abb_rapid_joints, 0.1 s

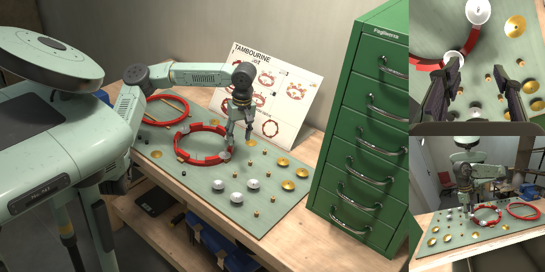R joints -41 109 76 101 68 100 55, 684 -109 102, 0 0 -100, 87 -49 0, 54. Torso joints 591. Base. Camera -160 -754 929, 57 55 -62, 70 -71 1
MoveAbsJ [-41.0,109.1,75.5,101.3,68.4,99.7,54.8], vmax, fine, tool0;
g_MoveTo 53.7;
Set_torso [590.8];
Set_base [0.0,0.0,0.0];

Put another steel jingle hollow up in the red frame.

MoveAbsJ [-36.8,110.2,75.5,104.0,66.7,98.2,48.0], vmax, fine, tool0;
